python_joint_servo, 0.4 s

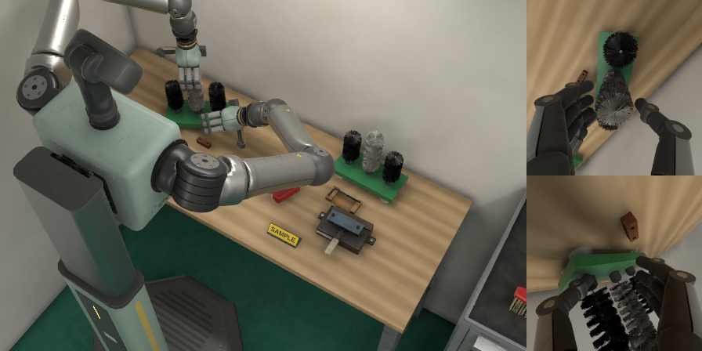R joints 60 28 -87 86 -36 9 -14, 515 89 67, -1 79 -61, -88 29 38, 63, tips 0 -41 144, 23 39 147, 0 40 147, -23 40 146. L joints 109 32 -116 101 -72 12 9, 536 177 197, 1 0 -100, 85 52 0, 61, tips 0 40 145, 23 -38 147, 0 -39 146, -23 -38 147. Torso joints 785. Base. Camera -534 -845 1696, 47 34 -81, 55 -83 -3
right.servo_j([1.048, 0.492, -1.523, 1.509, -0.624, 0.160, -0.236])
right.gripper.move(0.063)
right.move_thumb(0.000, -0.041, 0.144)
right.move_index(0.023, 0.039, 0.147)
right.move_middle(0.000, 0.040, 0.147)
right.move_ring(-0.023, 0.040, 0.146)
left.servo_j([1.897, 0.563, -2.022, 1.766, -1.248, 0.210, 0.155])
left.gripper.move(0.061)
left.move_thumb(0.000, 0.040, 0.145)
left.move_index(0.023, -0.038, 0.147)
left.move_middle(0.000, -0.039, 0.146)
left.move_ring(-0.023, -0.038, 0.147)
torso.move(0.785)
base.move(0.000, 0.000, 0.000)

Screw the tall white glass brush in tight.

right.servo_j([1.045, 0.486, -1.527, 1.492, -0.633, 0.171, -0.230])
right.gripper.move(0.071)
right.move_thumb(0.000, -0.049, 0.145)
right.move_index(0.023, 0.039, 0.146)
right.move_middle(0.000, 0.040, 0.146)
left.servo_j([1.889, 0.567, -2.007, 1.763, -1.264, 0.207, 0.991])
left.gripper.move(0.062)
left.move_thumb(0.000, 0.041, 0.145)
left.move_middle(0.000, -0.038, 0.147)
